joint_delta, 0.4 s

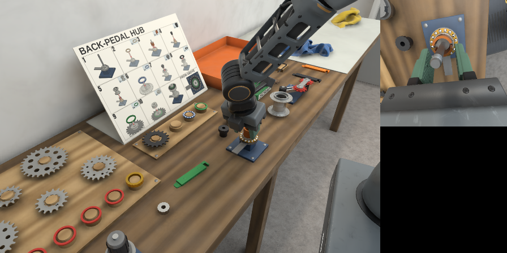R joints 4 21 124 -36 43 -55, 413 -100 84, -7 -40 -92, -98 18 0, 37. Torso joints 512. Camera 256 519 548, 38 -71 -59, -89 -46 -2

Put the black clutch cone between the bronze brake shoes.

R503432428546635424507
